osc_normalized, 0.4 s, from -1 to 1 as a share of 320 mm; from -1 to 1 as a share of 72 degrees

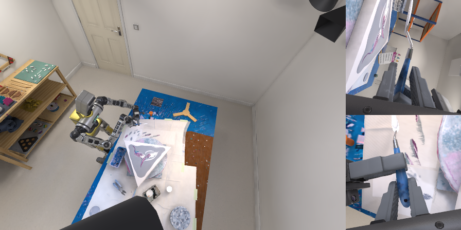R 475 101 1033, 29 28 -92, 54 -84 -9, 17. L 505 122 1024, 54 -84 -9, 12 -2 99, 21. Base. Camera 986 -613 2489, -9 55 -83, 96 27 7

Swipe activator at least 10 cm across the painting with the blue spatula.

[0.024, -0.036, -0.004, 0.000, 0.000, 0.000, 0.82, -0.074, 0.111, 0.024, 0.022, -0.028, -0.006, 0.13, 0.000, 0.000, 0.000]
